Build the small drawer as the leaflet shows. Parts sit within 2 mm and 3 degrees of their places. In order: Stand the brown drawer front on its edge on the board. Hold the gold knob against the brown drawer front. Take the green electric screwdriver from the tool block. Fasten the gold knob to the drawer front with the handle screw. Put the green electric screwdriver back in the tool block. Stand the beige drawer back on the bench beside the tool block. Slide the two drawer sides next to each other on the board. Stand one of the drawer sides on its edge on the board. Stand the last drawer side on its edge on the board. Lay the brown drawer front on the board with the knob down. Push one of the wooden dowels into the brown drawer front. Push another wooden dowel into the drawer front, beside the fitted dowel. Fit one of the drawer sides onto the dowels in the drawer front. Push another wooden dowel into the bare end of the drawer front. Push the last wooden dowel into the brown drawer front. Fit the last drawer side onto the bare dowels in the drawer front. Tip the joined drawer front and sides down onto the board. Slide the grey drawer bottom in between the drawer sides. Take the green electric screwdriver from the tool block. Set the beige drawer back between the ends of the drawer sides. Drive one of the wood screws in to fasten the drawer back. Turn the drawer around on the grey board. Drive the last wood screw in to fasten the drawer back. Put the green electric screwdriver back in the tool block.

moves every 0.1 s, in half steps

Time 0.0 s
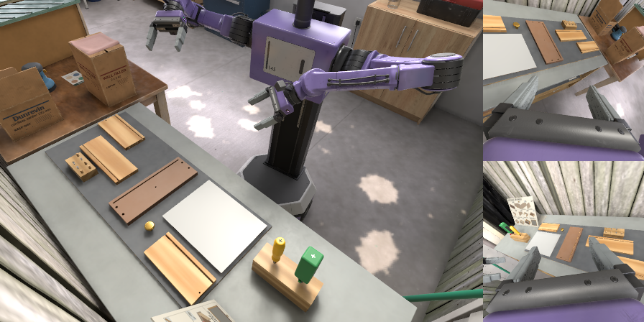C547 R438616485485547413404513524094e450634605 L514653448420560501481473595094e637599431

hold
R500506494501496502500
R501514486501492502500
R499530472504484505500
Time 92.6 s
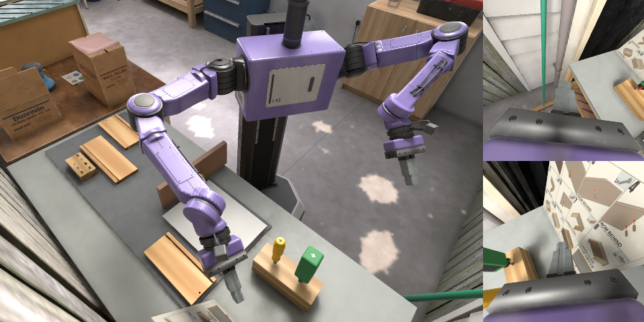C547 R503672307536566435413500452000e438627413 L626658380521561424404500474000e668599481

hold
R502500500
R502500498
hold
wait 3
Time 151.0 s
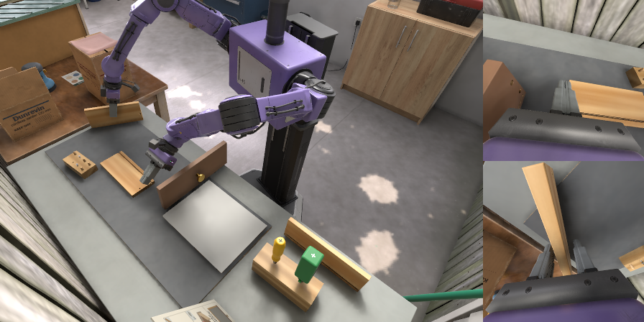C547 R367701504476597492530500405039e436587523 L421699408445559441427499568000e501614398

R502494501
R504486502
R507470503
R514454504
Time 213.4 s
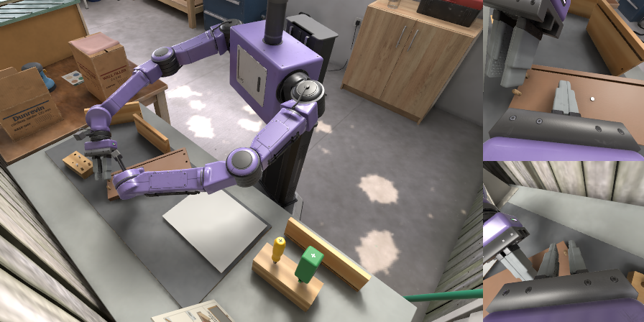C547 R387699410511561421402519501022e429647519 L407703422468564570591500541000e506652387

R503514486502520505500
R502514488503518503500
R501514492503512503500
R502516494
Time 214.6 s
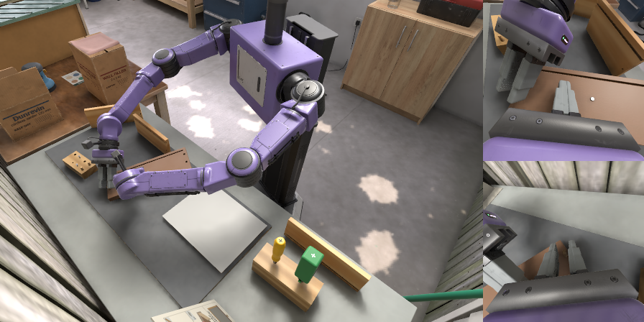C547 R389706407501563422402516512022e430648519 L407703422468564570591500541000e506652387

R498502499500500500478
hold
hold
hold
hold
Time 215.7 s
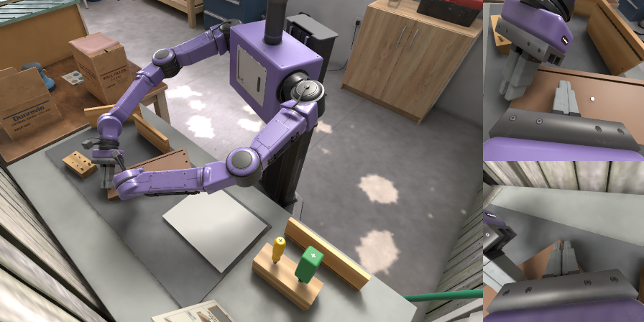C547 R389706407500563422402516512006e430648519 L407703422469564571591500541000e506652387

R495500509500508500500 L499508504497506501500
R491500512500510500500 L498508506499510502500
R490502515500512500500 L497508507500512500500
R492502516500512500500 L497508507498512499500
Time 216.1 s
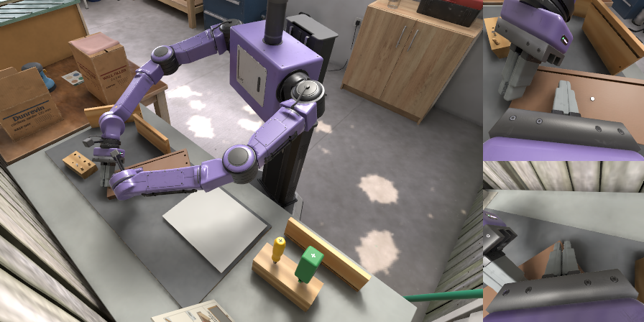C547 R387706409495562422403516519006e428647522 L406703423473563573594500535000e503651390

R491502518500512500500 L497510507498512499500
R494502517501512498500 L497508507497514501500
R494502517501512498500 L497508507498514499500
R494502515500512500500 L497508507498512499500
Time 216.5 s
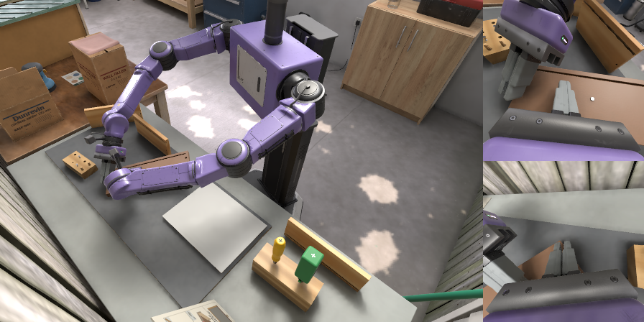C547 R386706412489562423405516527006e426644526 L406703424480563575596500527000e499650394

R495502513500510500500 L498508506498508499500
R497500509 L499508504497506501500
hold
hold
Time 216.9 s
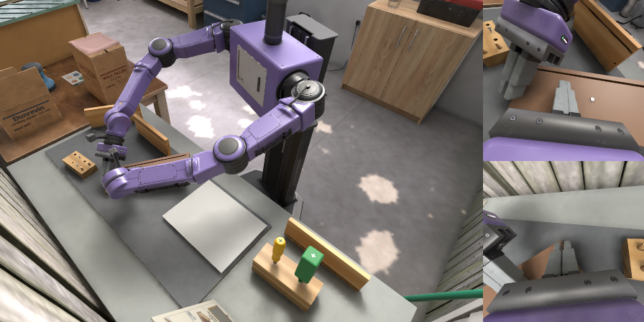C547 R386706414486562423406516530006e425642527 L406703425482564575597500523000e497650397

hold
hold
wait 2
R498502499500500500510
hold
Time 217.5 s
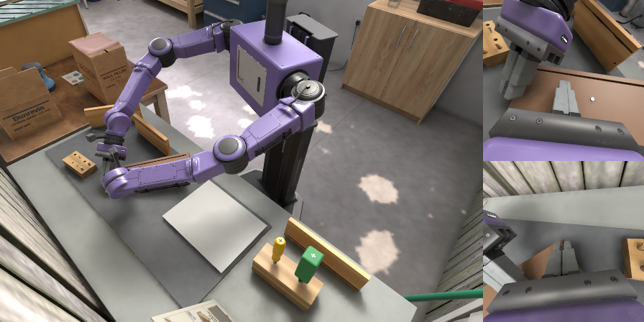C547 R386706414486562423406516530015e425642527 L406703425482564575597500523000e497649397

hold
hold
R500502500500500500506
hold
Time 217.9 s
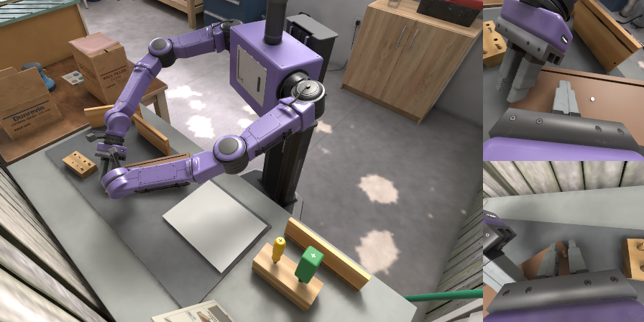C547 R386706414486562423406516530022e425642527 L406703425482564575597500523000e497650397

hold
R498498499
R496494499
R494486498
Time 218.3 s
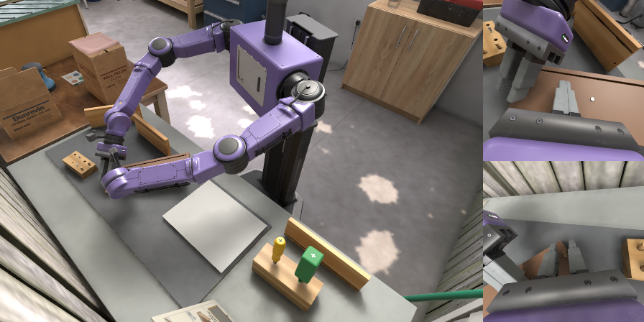C547 R386706414486562423406516530022e425642528 L406703425482564575597500523000e497650397

R493478497500500500492
R493476497
R494480498501500498493
R496490499
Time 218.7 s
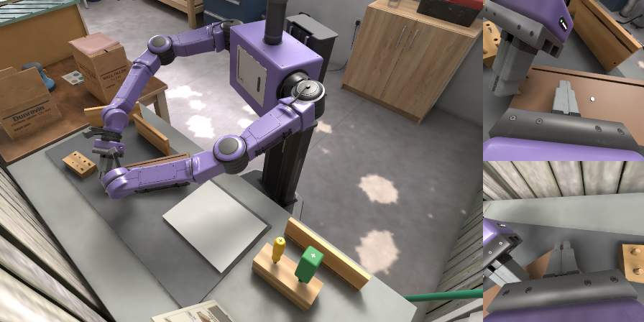C547 R385701413486562423406516530004e425640528 L406703425482564575597500523000e497650397

R496498499500500500495
hold
R500504500
R500504500
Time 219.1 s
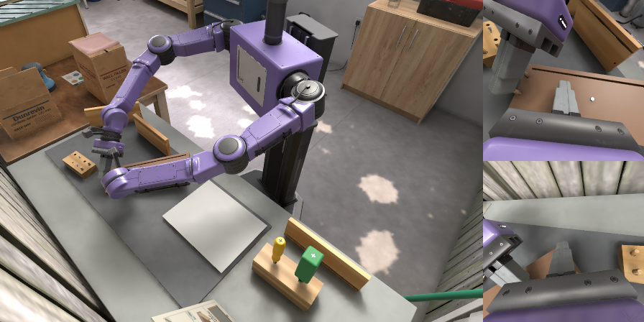C547 R385701413486562423406516530000e425639528 L406703425482564575597500523000e497650397

hold
R498504499
hold
hold
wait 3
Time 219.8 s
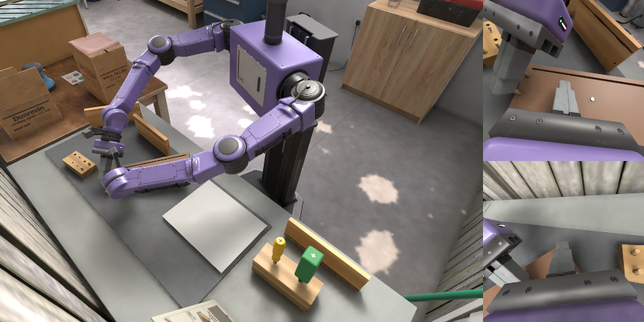C547 R385702413486562423406516530000e425640528 L406703425482564575597500523000e497650397

R500500500
hold
hold
hold
R498504499
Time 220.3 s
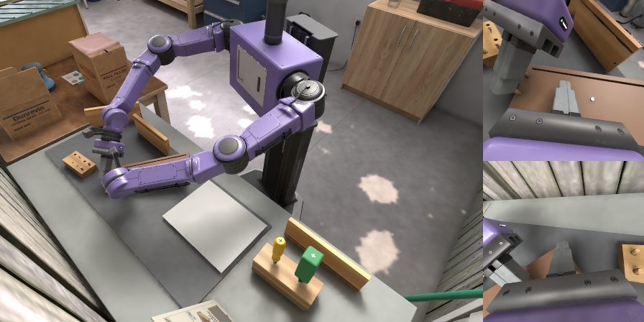C547 R385702413486562423406516530000e425640528 L406703425482564575597500523000e497650397

R498506499
R498512499
R500516500
R500518500
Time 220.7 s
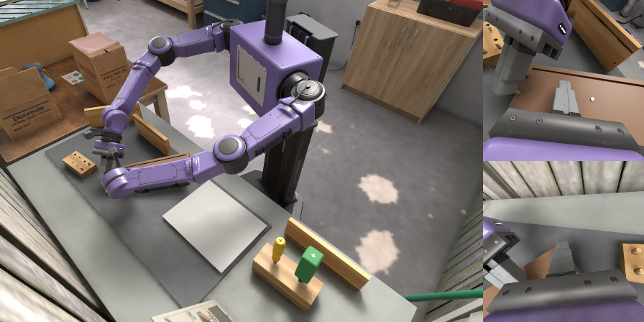C547 R385703413486562423406516530000e425641528 L406703425482564575597500523000e497650397

R502520501
R504526501503500499500
R504530500
R504534500
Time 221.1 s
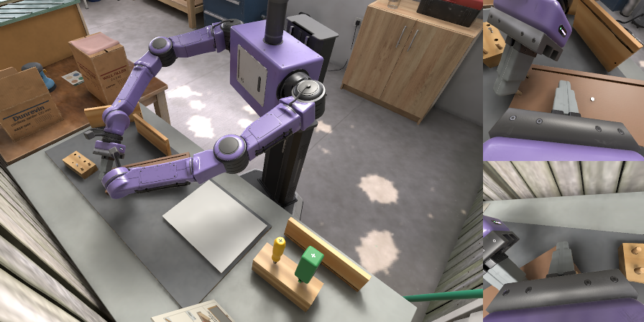C547 R385703413485561422406516530000e425641528 L406703425482564575597501523000e497650397

R504534500
hold
hold
R506532500
R506534500
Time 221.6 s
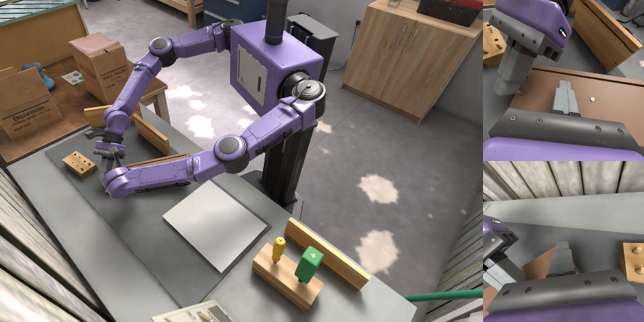C547 R385704413485560422406516530000e425642528 L406703425481564574597501523000e497650397

R506536500
R506540500
R506542500
hold
hold
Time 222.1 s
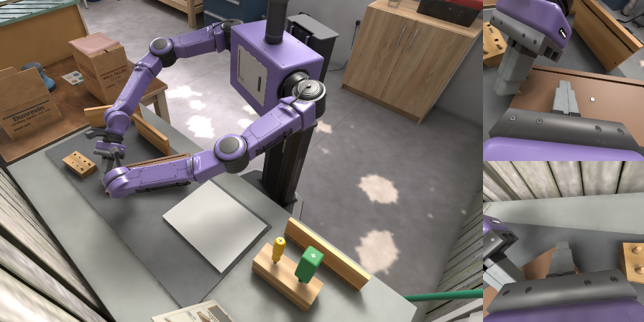C547 R385704413484560421406515530000e425642528 L406703425481564574597501524000e497650397

R506536500
R504528500
R502512501
R499492504e497474501
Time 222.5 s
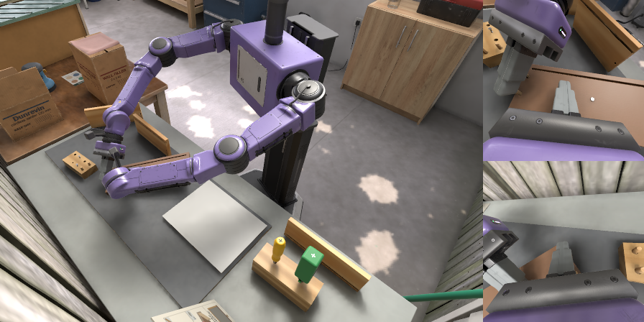C547 R385704413485561422406516530000e425642528 L406703425482564575597501523000e497650397

R496468511507498498500
R495444519506494502500 L498508499
R497432531508486507500
R501434543512478513500 L497508501
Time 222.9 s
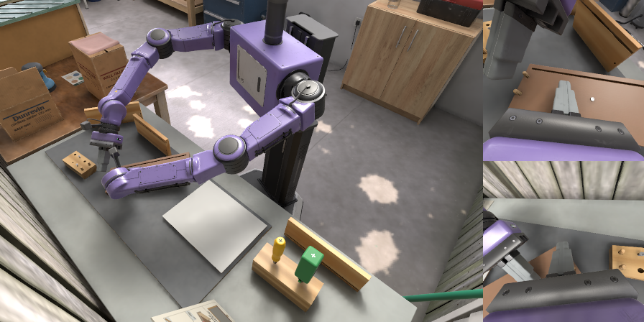C547 R384694418488564424404512526000e423634531 L406703425482564575597500523000e497650397

R505436551515470518500 L498508499
R509438557516466519500
R510438559518464520500
R509438561518464521510
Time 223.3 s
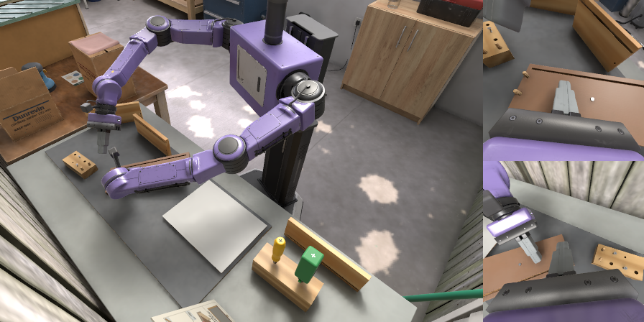C547 R386684427493570429400500509000e422626541 L406703425482564575597500523000e497649397

R507438560518464521506
R507444560518464521505
R507454560518464520500
R507470560518464520508
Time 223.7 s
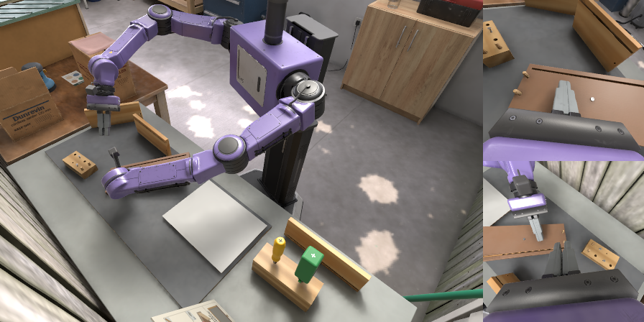C547 R387672440499577437403485483012e423619549 L406703425482564575597500523000e497649397

R505486562518464520500
R507496560519462522506
R505502562519464522500
R505504562518464521505
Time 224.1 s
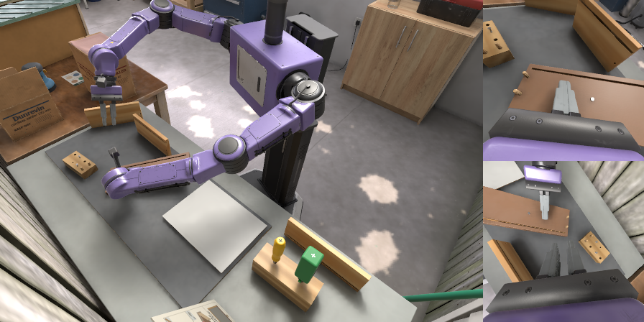C547 R389671451501584446412475460023e424615555 L406703425482564575597500523000e497649397

R505506562518464520500
R505504562518464520505
R506504560518464521500
R503504561518464521505
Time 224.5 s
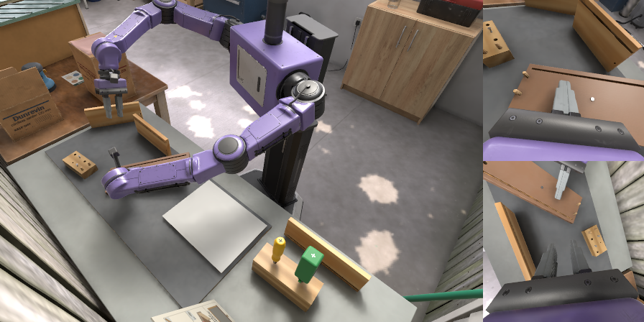C547 R390671462500589455428469438033e426613561 L406703425482564575597500523000e497649397

R503504561518466521500
R503504561520466520506
R503502561518466520500
R503504561518464520505
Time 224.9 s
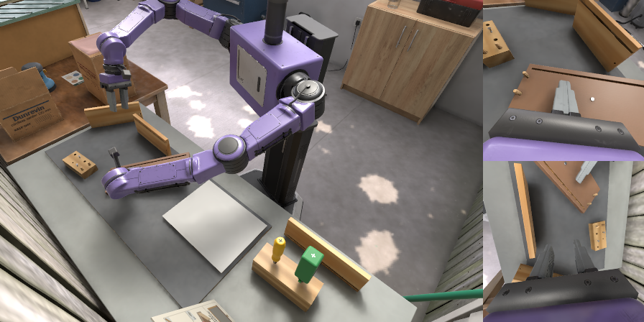C547 R391672474496594465448469421044e428610567 L406703425482564575597500523000e497649397

R503504561518464521500
R503504561518466521500
R501506560518466521500
R501510560520466520500
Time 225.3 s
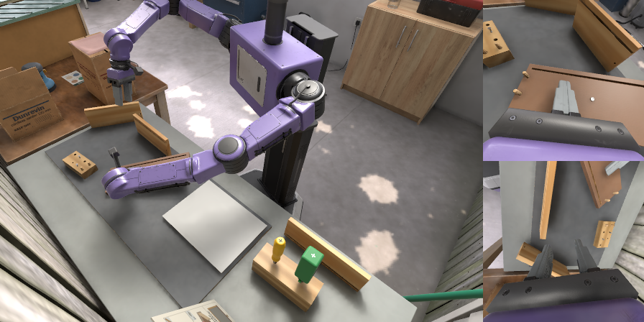C547 R391672485490596474471472408044e431609574 L406703425482564575597500523000e497649397

R501518560520464520500
R501526560518466520500
R501532560518466521500
R501536560518466521500
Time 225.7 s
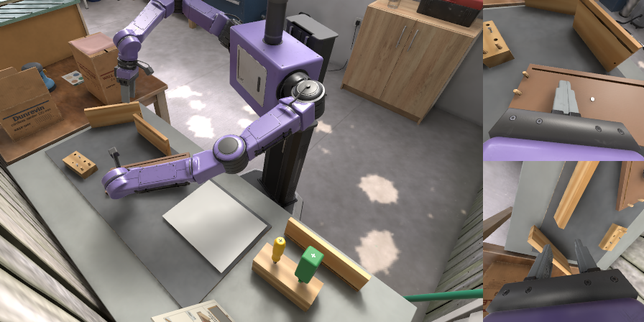C547 R392677497481597482496481402044e435609581 L406703425482564575597500523000e497649397

R502538558518464521500
R502538558518466521500
R501538556518466520500
R499534553516470519500
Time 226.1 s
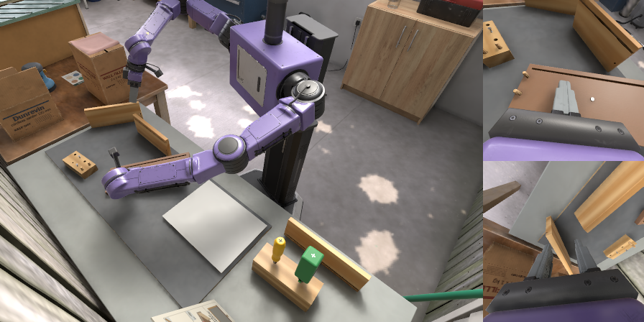C547 R392684507472595487520493402044e439613589 L406703425482564575597500523000e497649397

R499528542513476516500
R500518528509484510500
R499510515507490505500
hold
